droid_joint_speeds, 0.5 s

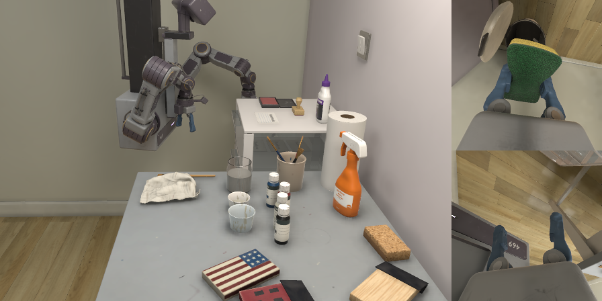R joints 154 21 88 134 51 -55 -12, 173 -54 805, 0 0 -100, 82 -57 0, 72. L joints 157 42 12 99 60 -37 43, 376 398 735, 6 3 -100, -99 -13 -6, 42. Torso joints 254. Base. Camera 598 -1579 1381, -15 91 -40, 98 18 2

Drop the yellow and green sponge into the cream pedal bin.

[0.00, 0.00, 0.00, 0.00, 0.00, 0.00, 0.00, 0.00, -0.45, 0.35, -0.18, 0.01, -0.52, 0.66, -0.26, 0.44, 0.000, 0.000, 0.000, 0.000]
